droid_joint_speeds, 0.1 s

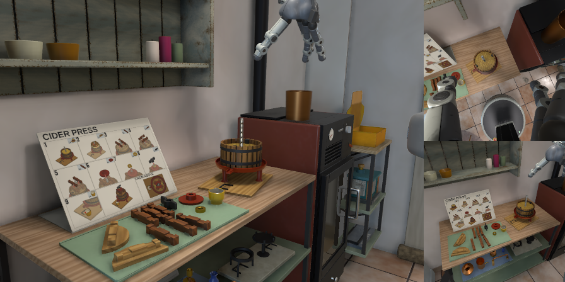R joints -9 -4 -8 118 -24 48 103, 566 -32 422, 43 -12 -90, -31 -95 -2, 152, tips 0 -93 176, 30 124 158, 0 90 178, -30 124 158. Torso joints 704. Camera -27 891 381, 68 -70 -20, -72 -70 0

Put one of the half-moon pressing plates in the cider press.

[-0.04, 0.00, 0.04, 0.04, 0.03, -0.05, -0.04, 0.00, 0.000, 0.044, -0.002, 0.000, 0.000, 0.000, 0.000, -0.050, 0.000, 0.000, 0.000, 0.000, 0.000]
